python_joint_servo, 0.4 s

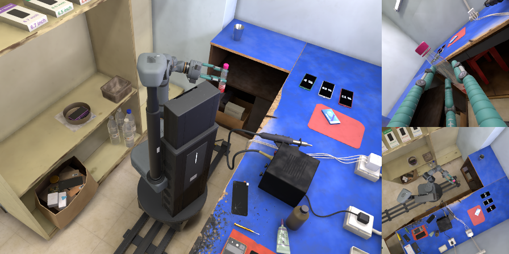R joints 30 24 -11 140 -116 97 -81, 88 -419 855, -73 -66 -14, -67 74 0, 49. Torso joints 350. Base. Camera -676 608 1835, 46 -49 -74, -67 -74 7
arm.servo_j([0.515, 0.414, -0.199, 2.444, -2.027, 1.688, -1.418])
arm.gripper.move(0.049)
torso.move(0.350)
base.move(0.000, 0.000, 0.000)

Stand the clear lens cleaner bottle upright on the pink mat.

arm.servo_j([0.785, 0.452, -0.214, 2.408, -2.066, 1.449, -1.367])
arm.gripper.move(0.040)
